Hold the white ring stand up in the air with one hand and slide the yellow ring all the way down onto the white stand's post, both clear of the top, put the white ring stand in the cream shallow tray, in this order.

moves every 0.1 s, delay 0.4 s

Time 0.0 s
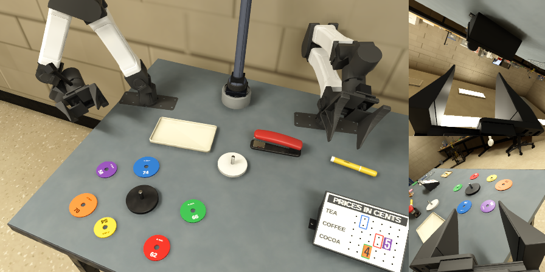C546 R422642412553525419415523452075 L588642387481530407597519486075

hold
R504500500498499503500 L497497500500501501500
R510501499495497508500 L494492499499503503500
R518501499492495514500 L491489499500504505500
R526501498489492519494 L488489498501505506500
R531500496486489524500 L485487498501505508500
R533498495484488527497 L483485497501506509500
R532498494483488527500 L481483497501506510500
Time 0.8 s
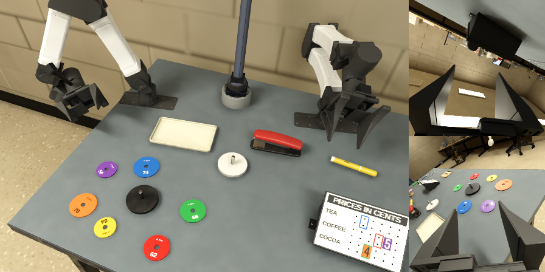C546 R423643411553525419415522452075 L588642387481530407597519486075

R532498494483488527497 L478482497501507510494
R532499495484488526500 L477482497502508511500
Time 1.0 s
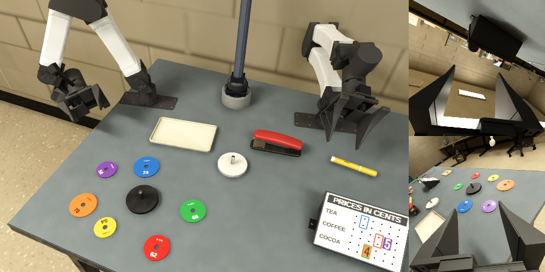C546 R426644411555526421416516448069 L587643387478532408597521485075

R530500495486488525500 L476482497502508511500
R529501495487488524500 L477483496503508511500
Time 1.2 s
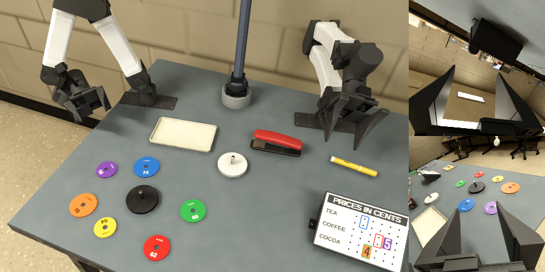C546 R430644411556528422418508443067 L586643387477533409596523484075

R527502495487488524495 L477483496503508511497
R527502494488489524500 L477483496503508512500
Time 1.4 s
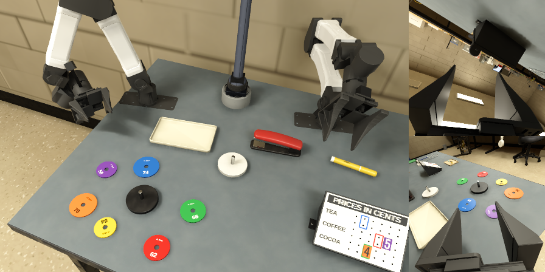C546 R436644410559530425423493437064 L583642386473535410595527482069

R526501493487489523500 L477482496502508512500
R526501493487489523500 L477482496502508512500
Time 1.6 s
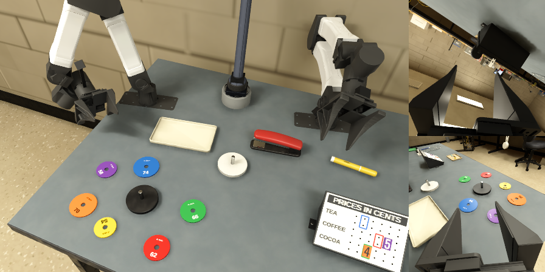C546 R440644410560532427428481433064 L581642386469536412593531480069

R526500492487489523495 L477482496502508512497
R525501492487489523500 L476481496503509512500
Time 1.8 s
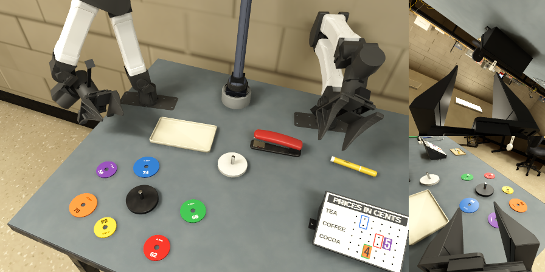C546 R444644410561535429435471429059 L579642386466538414591535479066

R525501493487490523500 L476481496503509512500
R525502493488490523500 L476481496503509512500
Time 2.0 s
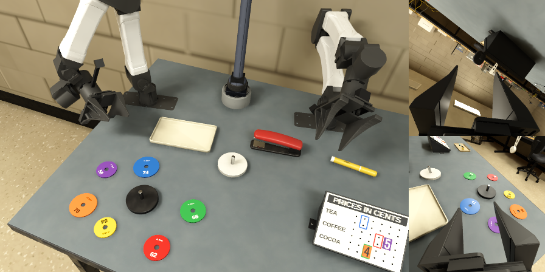C546 R448645409562538431444461428059 L577641386462539416589539478066

R524504493489490523496 L475481496502509512497
R524505493489490524500 L475482497502509512500
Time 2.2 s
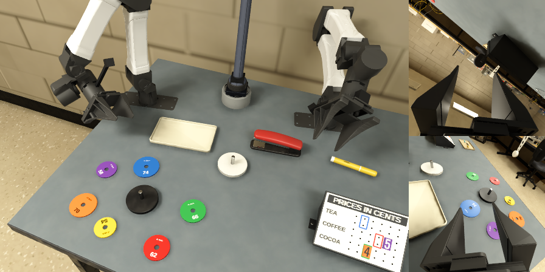C546 R451645409562540432450453427054 L575641385459539418588543477063

R523506492489491524497 L475482497502508512500
R522507492489491525500 L476482497502508512500
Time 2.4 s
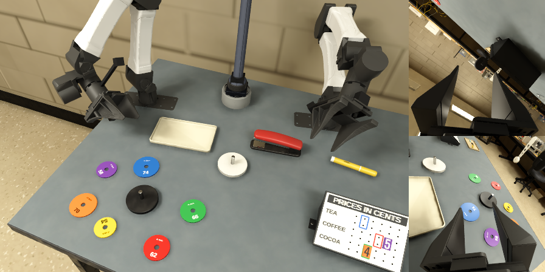C546 R456644408562542434462442428054 L572641385454541421584548476063

R522506492489491525500 L476481496502508512497
R521503491488491524500 L477480496503508512500
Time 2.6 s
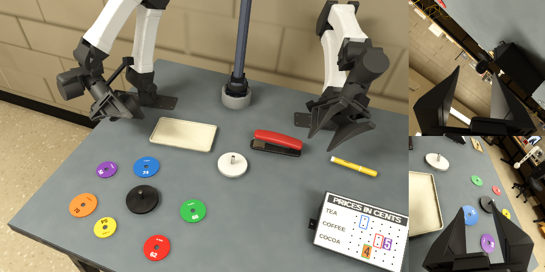C546 R461644408562544435472435429050 L570640385450541423582552475060

R522498491487490523500 L476480496503508512500
R522495490486490522500 L476480496503509512500
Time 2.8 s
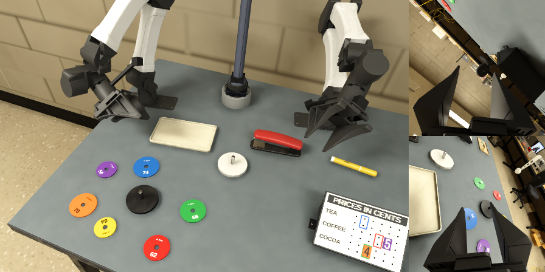C546 R463644408562546436481430431047 L568640385447541425580555474060

R522496490486490522497 L476480496502509512497
R521497489486491522500 L476481496502509512500
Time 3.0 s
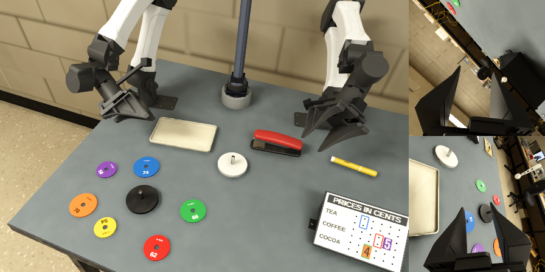C546 R468644407561549438495424435047 L565640385443541429576559473057

R520498487485492523500 L476481497502508512500
R519499485485492524500 L476481497503508512500
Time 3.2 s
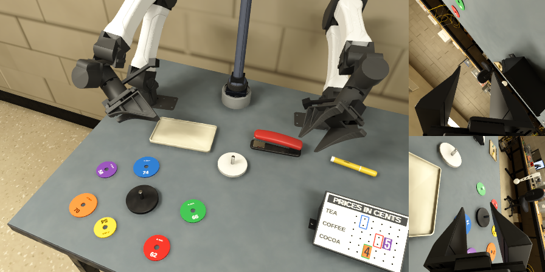C546 R472644407560551439506420440047 L563639384440541431573563473057

R519500484486492525500 L477481497503508512500
R519501482486493525500 L477480496503508513500
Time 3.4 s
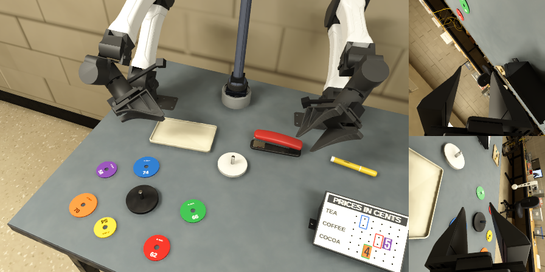C546 R476644407560553440517418445044 L560639384436540434570566473054

R519500481485493525500 L477480496502508513500
R519501481485493525500 L477481497502509513500
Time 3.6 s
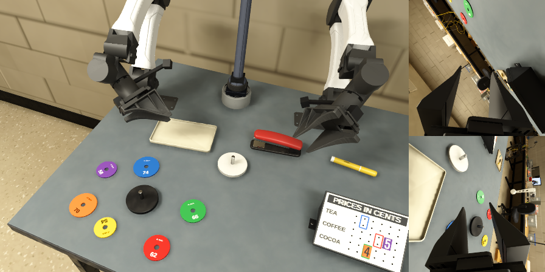C546 R479644407560555441525418449044 L559639384434540437567569473054

R519502482485493525500 L477481497502509512500
R519501482484492525500 L477482497503509512500
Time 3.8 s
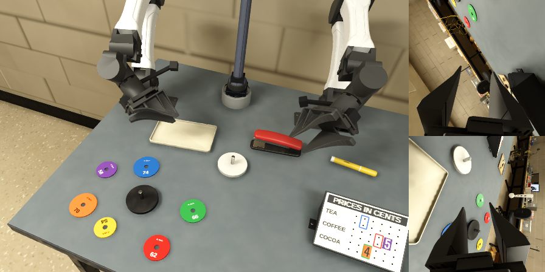C546 R482645407559557443535418454044 L556639384431539440564572474054

R519500481483492524500 L477482496503509512500
R519499481483492524500 L477481496503509512500
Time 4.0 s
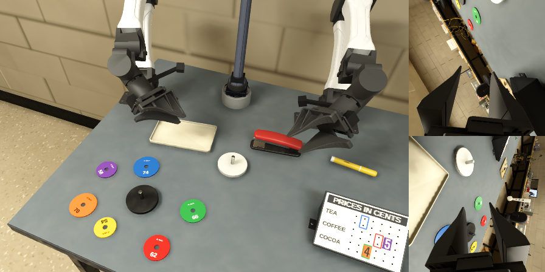C546 R486645407556560443545420461044 L554638383428538442560576474054

R519499481483492524500 L476481496503509513500
R520499482483492523500 L476481496502509513500
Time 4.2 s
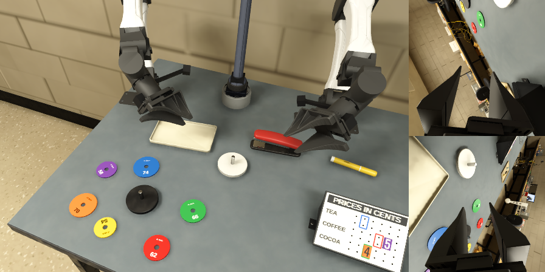C546 R490646406554562443554423467044 L552638383425536445556579474054

R521499483483491524500 L476481496502509513500
R521499483482491524500 L477481497503509512500
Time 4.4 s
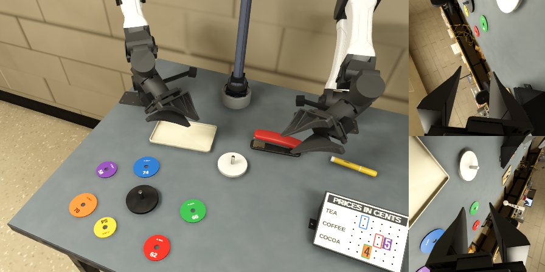C546 R494648406550565443566428476044 L549637383421535450552582476054

R521499483482490524500 L477481497503509512500
R521499483482490523500 L478481498503508511500
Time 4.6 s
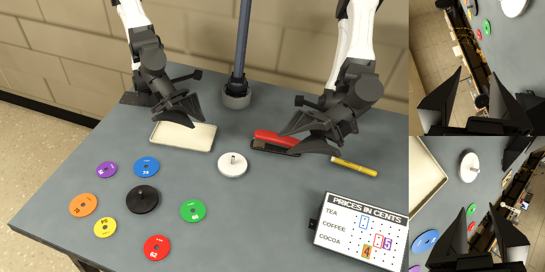C546 R497649405547566442573434483044 L547637383418533453548585477054

R521499483482490523500 L479483498502508511500
R522500483482490523500 L481485498502507510500
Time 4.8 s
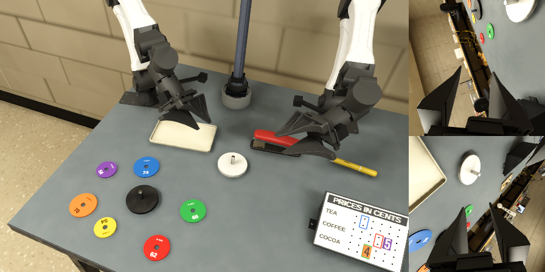C546 R500649405544568441580440491044 L544637382416531456544587478054

R523500484482489523500 L483487498502506509500
R524501484482489523500 L485488498502505507500
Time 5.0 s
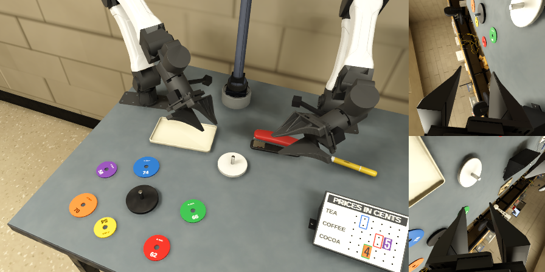C546 R503650404542568440584446497044 L542637382414529459541589479054

R525501484482488523500 L488489498
R526500483482488524500 L490490499500504504500
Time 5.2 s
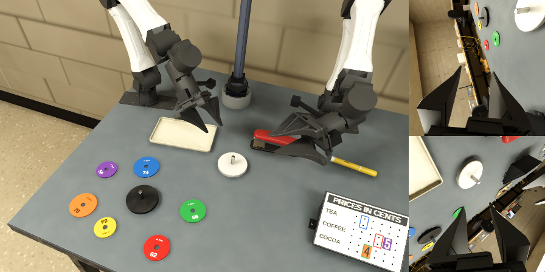C546 R506651404538569438590456506044 L540636382411527462536591480054

R526500483481488525500
R523498484483490521500 L494490499499503503500
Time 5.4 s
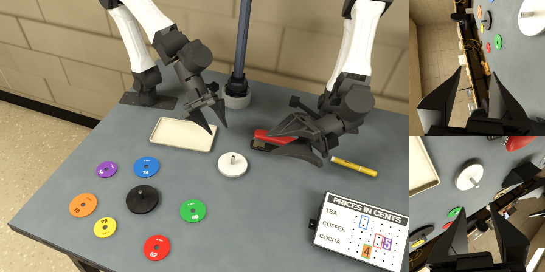C546 R510653403535569436593466514044 L538636382410525465533593481054

R518497487486493515500
R511496489490496510500
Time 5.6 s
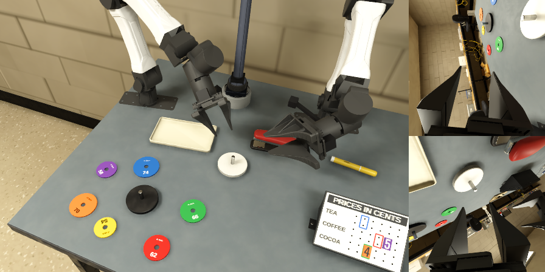C546 R512654403533569435594473520044 L537636382409525466532593483054

hold
hold
